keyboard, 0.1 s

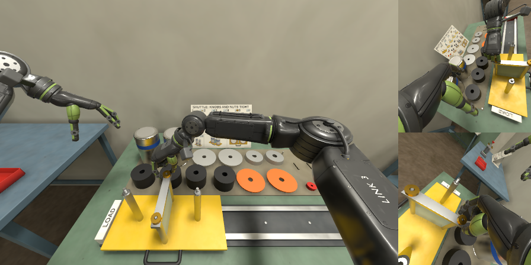R -116 389 310, -1 100 -2, -100 -1 0, 12, tips 0 28 124, 29 65 126, 6 44 70, -10 42 62, -22 41 56. L -333 244 363, 15 97 -19, -77 0 -64, 96, tips 15 12 123, 21 -106 124, 4 -106 125, -13 -107 122, -28 -104 102. Base. Head 0 34. Camera 617, 0 57 82, 100 0 0

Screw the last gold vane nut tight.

R> x12 thumb 4 4 0 index -4 -5 -1
